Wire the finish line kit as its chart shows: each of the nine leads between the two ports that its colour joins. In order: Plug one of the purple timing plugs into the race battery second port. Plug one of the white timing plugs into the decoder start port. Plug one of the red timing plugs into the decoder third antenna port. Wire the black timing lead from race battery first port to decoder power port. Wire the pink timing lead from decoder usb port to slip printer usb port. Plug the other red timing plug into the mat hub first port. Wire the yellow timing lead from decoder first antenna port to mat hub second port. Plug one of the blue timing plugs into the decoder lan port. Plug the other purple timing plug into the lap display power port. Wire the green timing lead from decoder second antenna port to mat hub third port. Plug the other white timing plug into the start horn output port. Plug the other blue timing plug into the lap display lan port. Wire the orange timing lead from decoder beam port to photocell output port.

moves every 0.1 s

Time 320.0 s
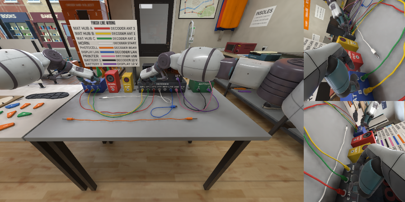C533 R493574425502585552401493515006t524539633i526578635m508554593e600528318 L392575425499585552401507487006t524461633i526423635m509446593e356531287 E500533

hold
R504499491t500499500i500501500 L503498492500498500500
R508498482500501500500e517490491 L506496484500495500500e486491482
R513496474500505500500 L507494480499489499500
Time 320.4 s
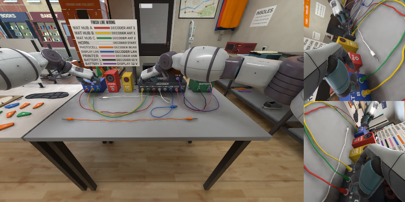C533 R496574420502585552402493517008t524538633i526579635m508554593e604526316 L394574421496585552402507481006t524461633i526423635m509446593e353529283 E500533

R516495471499510501500t500499500 L507494483499484498500
R517496472499514501500 L507497486499481498500
R517497475498516502500 L507498488499481498500
R517498477498517502500 L507498489499481498500e493481484
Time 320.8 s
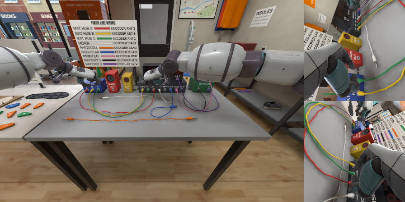C533 R503572409511586550407491537008t524538633i526579635m508554593e613519310 L396573415485586548411509455006t524461633i526423635m509446593e347524274 E500533

R518498479498518501500 L507499490499481498500
R518498480498518501500e512491490 L508498490499481498500e497487491
R519498482499517502500e511493491 L508500491499481499500e498494494
R520499485499518501500 L508500493499481499500e499502499
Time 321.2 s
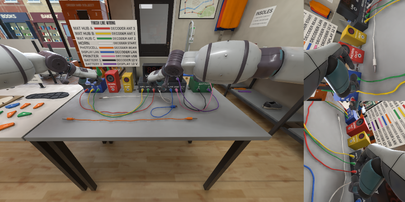C533 R511571401520587544420489559008t524538633i526579635m508554593e620515305 L399572411475588541427510433006t524461633i526423635m509446593e346518270 E500533

R521499487498518501500 L509500494500480498500e500502501
R521499489498518501500 L508501495500480498500
R522500490499517501500 L508501496499480498500
R522502490499517501500 L508502497499480499500
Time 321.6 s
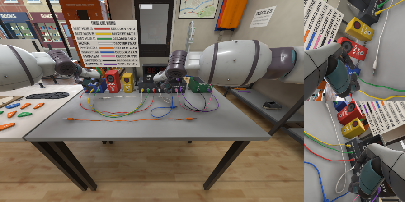C533 R521572396528589536438488578008t524538633i526579635m508554593e623515303 L402573409467589531449512414006t524461633i526423635m509446593e347518272 E500533

R521503491498518501500 L508504498499481499500
R520504491498518501500 L507505499499481498500e511493514
R519505492498518501500 L507506500499480498500
R519507492498518501500e499497500 L506506501499480499500
